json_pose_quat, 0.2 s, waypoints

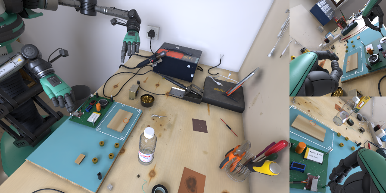R 493 -69 85, 7 -2 -100, 98 -21 7, 2, tips 15 37 124, 24 53 125, 6 57 125, -10 43 56, -22 41 51. L 577 248 168, 14 -33 -93, -34 87 -36, 0, tips 32 -78 95, 29 -110 121, 6 -41 64, -10 -37 59, -22 -37 54. Base. Camera 926 -399 558, -27 72 -64, 91 41 7
{"right": {"position": [0.493, -0.069, 0.085], "rotation": [0.030, 0.777, 0.629, 0.020], "gripper": 0.002, "thumb": [0.015, 0.037, 0.124], "index": [0.024, 0.053, 0.125], "middle": [0.006, 0.057, 0.125], "ring": [-0.010, 0.043, 0.056], "little": [-0.022, 0.041, 0.051]}, "left": {"position": [0.577, 0.248, 0.168], "rotation": [0.039, -0.181, 0.966, -0.178], "gripper": 0.000, "thumb": [0.032, -0.078, 0.095], "index": [0.029, -0.110, 0.121], "middle": [0.006, -0.041, 0.064], "ring": [-0.010, -0.037, 0.059], "little": [-0.022, -0.037, 0.054]}, "base": [0.000, 0.000, 0.000]}

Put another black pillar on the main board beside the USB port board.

{"right": {"position": [0.493, -0.068, 0.081], "rotation": [0.030, 0.774, 0.632, 0.020], "gripper": 0.000, "thumb": [0.016, 0.045, 0.121], "index": [0.023, 0.049, 0.124], "middle": [0.006, 0.053, 0.123], "little": [-0.021, 0.041, 0.052]}, "left": {"position": [0.578, 0.248, 0.168], "thumb": [0.034, -0.078, 0.095], "little": [-0.022, -0.037, 0.055]}, "base": [0.001, 0.000, 0.000]}
